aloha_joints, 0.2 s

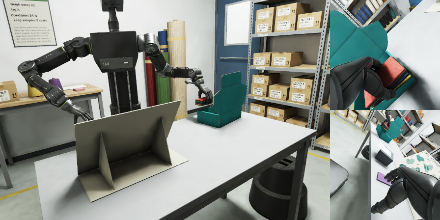R joints 43 63 -75 110 94 -41 -55, 381 -172 910, 1 6 -100, 9 99 7, 73, tips 13 -3 105, 17 82 106, 3 82 105, -10 82 102, -23 82 89. L joints -52 14 56 121 50 -55 -4, 172 527 924, 0 -1 -100, -86 -52 0, 49, tips 12 -7 105, 18 -69 105, 3 -69 105, -11 -69 102, -24 -66 91. Torso joints 844. Base. Camera 1451 162 1281, -95 8 -29, 10 99 -5
[-0.900, 0.245, 0.969, 2.111, 0.870, -0.966, -0.065, 0.61, 0.012, -0.007, 0.105, 0.018, -0.069, 0.105, 0.003, -0.069, 0.105, -0.011, -0.069, 0.102, -0.024, -0.066, 0.091, 0.743, 1.097, -1.318, 1.921, 1.643, -0.719, -0.967, 0.90, 0.013, -0.003, 0.105, 0.017, 0.082, 0.106, 0.003, 0.082, 0.105, -0.010, 0.082, 0.102, -0.023, 0.082, 0.089, 0.844, 0.000, 0.000, 0.000]

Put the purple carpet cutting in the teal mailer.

[-0.837, 0.326, 1.009, 1.972, 0.897, -0.971, -0.092, 0.43, 0.012, -0.023, 0.103, 0.017, -0.061, 0.105, 0.003, -0.065, 0.104, -0.011, -0.067, 0.102, -0.023, -0.065, 0.092, 0.828, 0.839, -1.380, 1.758, 1.571, -0.818, -0.964, 0.90, 0.013, -0.003, 0.105, 0.017, 0.082, 0.106, 0.003, 0.082, 0.105, -0.010, 0.082, 0.102, -0.024, 0.082, 0.089, 0.844, 0.000, 0.000, 0.000]
